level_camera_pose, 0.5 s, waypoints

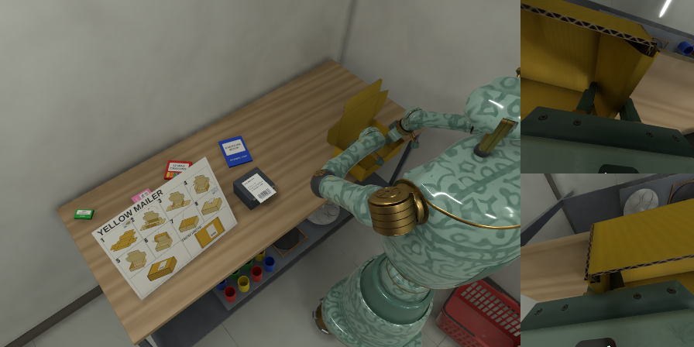R 572 1239 1098, -21 94 26, -76 0 -65, 9. L 380 1215 971, -17 94 29, -77 6 -64, 37. Base. Camera 2057, 1 80 60, 100 -1 0
R643810525479594526424500435009 L595804493483594529423506436037 B500500500

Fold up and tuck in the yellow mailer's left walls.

R643811524477594527424500435007 L592808493478594528424502435023
